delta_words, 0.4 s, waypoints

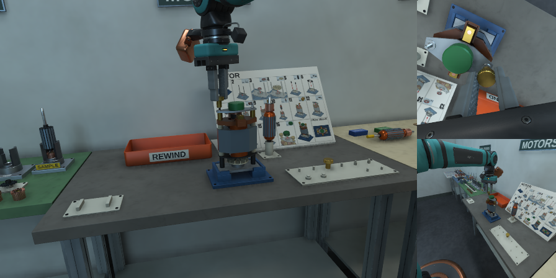R 21 86 683, 0 100 0, -68 0 -73, 23. Base. Camera 313, -2 28 96, 100 6 0

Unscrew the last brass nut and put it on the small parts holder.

R right 10 up 30 cw 6 close 11 B500500500
